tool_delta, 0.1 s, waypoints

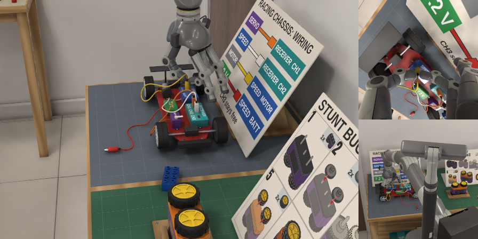R 22 582 1239, 0 100 1, 81 0 -58, 6, tips 0 -16 158, 30 95 176, 0 13 160, -30 95 176. Camera 1456, 0 49 87, 100 0 0

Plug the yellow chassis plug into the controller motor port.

R499499503500499500505t500497500i500500500m500503500r500500500
